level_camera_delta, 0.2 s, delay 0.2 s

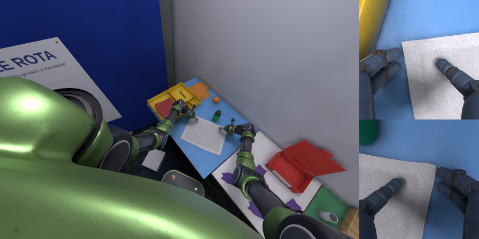R 381 908 420, 3 91 41, 99 4 -17, 48, tips 0 -33 145, 12 32 147, -12 32 146. L 114 908 542, 29 91 29, 78 -5 -63, 49, tips 0 33 146, 12 -32 147, -12 -32 147. Base. Camera 933, 0 87 49, 100 0 0

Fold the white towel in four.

R503489496500500500499t500501500i500501500m500501500 L497489500500500500499t500500500m500500500 B500500500
